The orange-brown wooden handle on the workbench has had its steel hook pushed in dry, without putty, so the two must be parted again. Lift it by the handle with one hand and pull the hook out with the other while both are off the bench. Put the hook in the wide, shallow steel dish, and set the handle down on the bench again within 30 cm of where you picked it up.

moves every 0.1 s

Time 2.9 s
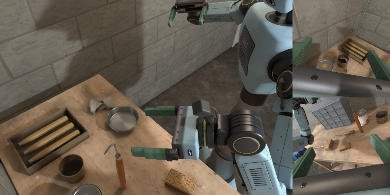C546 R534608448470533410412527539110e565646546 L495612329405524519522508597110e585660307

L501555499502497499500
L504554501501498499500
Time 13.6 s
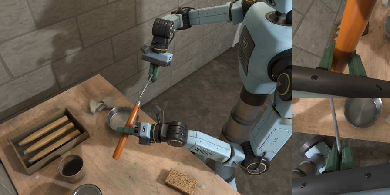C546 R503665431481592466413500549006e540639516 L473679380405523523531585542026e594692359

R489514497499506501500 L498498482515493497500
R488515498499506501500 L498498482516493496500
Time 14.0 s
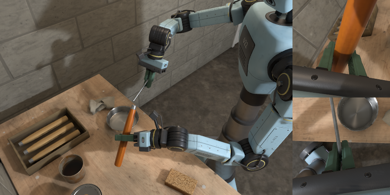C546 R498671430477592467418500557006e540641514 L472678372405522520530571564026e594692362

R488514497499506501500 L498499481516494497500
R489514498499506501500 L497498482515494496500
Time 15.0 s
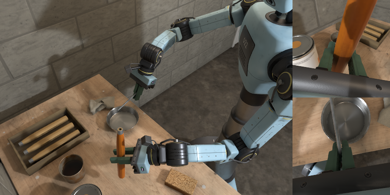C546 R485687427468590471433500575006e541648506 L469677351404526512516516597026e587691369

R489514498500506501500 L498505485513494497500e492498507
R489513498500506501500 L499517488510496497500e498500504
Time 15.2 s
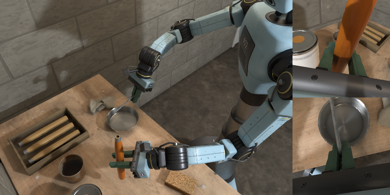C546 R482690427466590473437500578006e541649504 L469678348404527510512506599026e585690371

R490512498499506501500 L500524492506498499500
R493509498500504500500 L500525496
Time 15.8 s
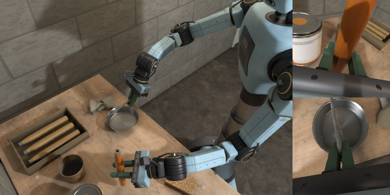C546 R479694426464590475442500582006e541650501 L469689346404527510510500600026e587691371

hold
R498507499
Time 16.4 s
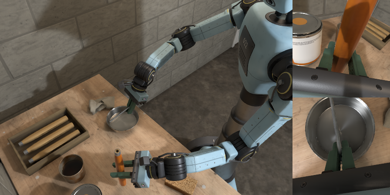C546 R476707424465590475442500582006e542654497 L469689346404527510510500600026e587691371

R499526499
R500517500
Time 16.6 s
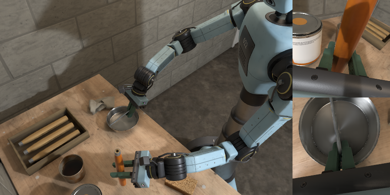C546 R476712424464590475442500582006e543656495 L469689346404527510510500600026e587691371

R500509500500500500525
R500505500500500500500
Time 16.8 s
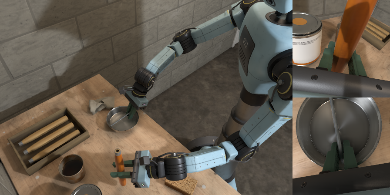C546 R476713424464590475442500582018e544656495 L469689346404527510510500600026e587691371

R500502499 L500500500
hold
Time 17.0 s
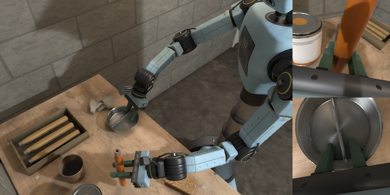C546 R476713423464590475442500582031e544657495 L469689346404527510510500600026e587691371

hold
hold
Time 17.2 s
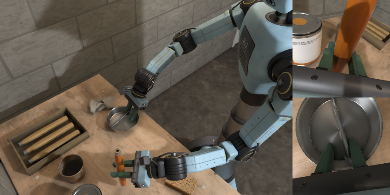C546 R476713423464590475442500582031e544656495 L469688346404527510510500600026e587691371

hold
R501492501 L500502500
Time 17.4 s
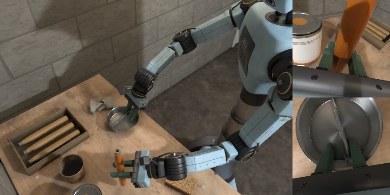C546 R476713423464590475442500582031e544656495 L469689346404527510510500600026e587691371

R502483501 L500505500
R504473503 L500508500
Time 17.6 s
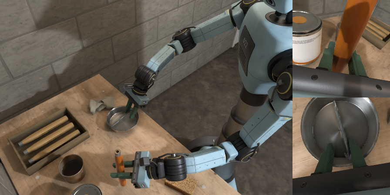C546 R477708424464590475442500582031e543655496 L469690346404527510510500600026e588691371

R508466506501500499510 L500510500
R516464512501500498500 L501509500
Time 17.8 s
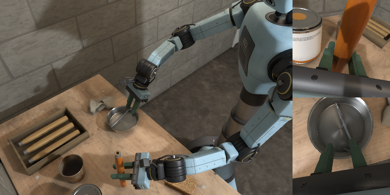C546 R479700425465590475442500582039e542653499 L469692346404527510510500600026e588691370

R524467517501500497520e502494525 L501508500
R528469520502500497500e504495526 L500506500
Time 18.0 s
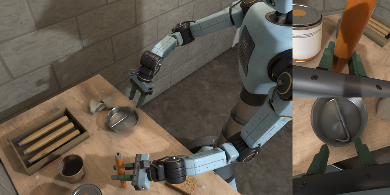C546 R485693430466591476442500582051e542652505 L469694346404527510510500600026e589691370

R528472520502500497504 L500505500
R523479516502500497500 L500504500
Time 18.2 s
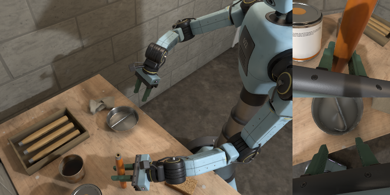C546 R491687434468592477442500582055e543650510 L469695346404527510510500600026e589692370

R515486510
R508494505 L500501500
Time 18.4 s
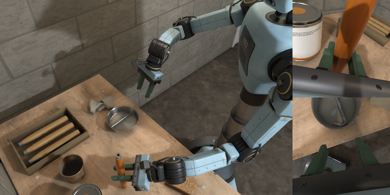C546 R494685436469592478442500582055e544649513 L469695346404527510510500600026e589692370

hold
R500500500
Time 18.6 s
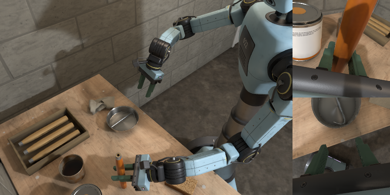C546 R494685436469593478442500582055e544649514 L469695346404527510510500600026e589692370

hold
hold
hold
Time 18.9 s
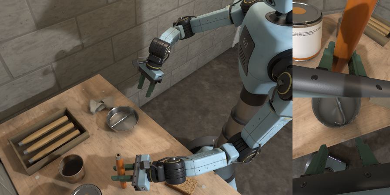C546 R494685436469593478442500582055e544649514 L469695346404527510510500600026e589692370

L500501500500500499522
hold
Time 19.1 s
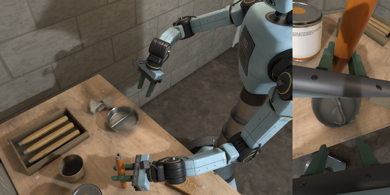C546 R494685436469593478442500582055e544649514 L469695346404528510510500600033e589692370

L500500500
hold
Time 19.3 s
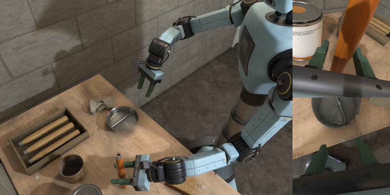C546 R494685436469593478442500582055e544649514 L469695346404528510510500600048e589692370

L504499500500500501506
L510497499
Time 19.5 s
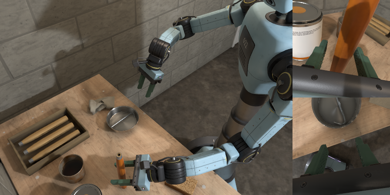C546 R494685436469593478442500582055e544649514 L469695346404527510510500600054e590692370

L520493498500500500515
L531488496
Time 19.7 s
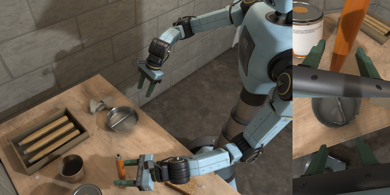C546 R494685436469593478442500582055e544649514 L474694345404527509510500600068e593692370

L539484495500500500513
L541481496e531502503
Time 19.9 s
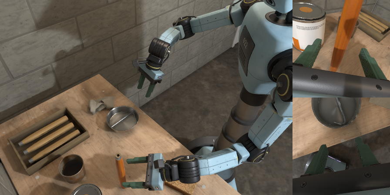C546 R494685436469593478442500582055e544649514 L482690344404528509510500600081e600693370

L535482496500501500504e525501503
L524487498e517500501
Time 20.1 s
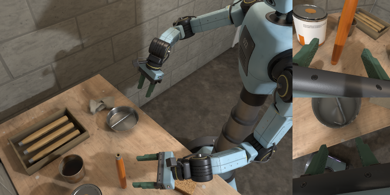C546 R494685436469593478442500582055e544649514 L490686344404528510510500599085e606693371

L513492498e511500499
L505497499
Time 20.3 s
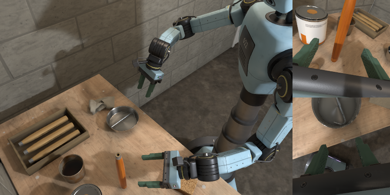C546 R494685436469593478442500582055e544649514 L494685343404528510510500599085e608693371

hold
hold
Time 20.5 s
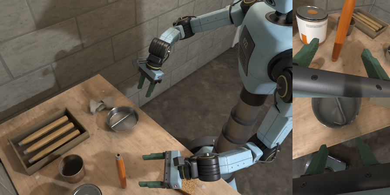C546 R494685436469593478442500582055e544649514 L494684343404528510510500599085e609693371

hold
hold
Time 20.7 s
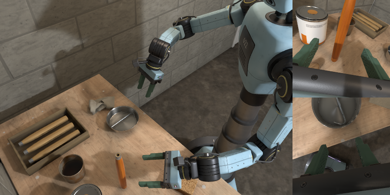C546 R494685436469593478442500582055e544649514 L494684343404528510510500599085e609693371

hold
hold
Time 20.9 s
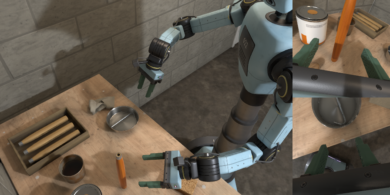C546 R494685436469593478442500582055e544649514 L494684343404528510510500599085e609693371

hold
hold
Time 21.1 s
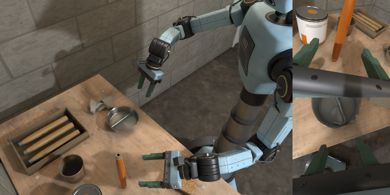C546 R494685436469593478442500582055e544649514 L494684343404528510510500599085e609693371

hold
hold
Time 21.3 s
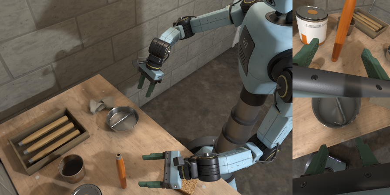C546 R494685436469593478442500582055e544649514 L494684343404528510510500599085e609693371

hold
hold
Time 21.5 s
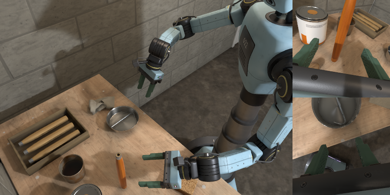C546 R494685436469593478442500582055e544649514 L494684343404528510510500599085e609693371

hold
hold
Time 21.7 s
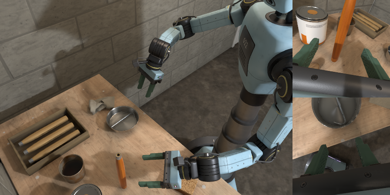C546 R494685436469593478442500582055e544649514 L494684343404528510510500599085e609693371

done
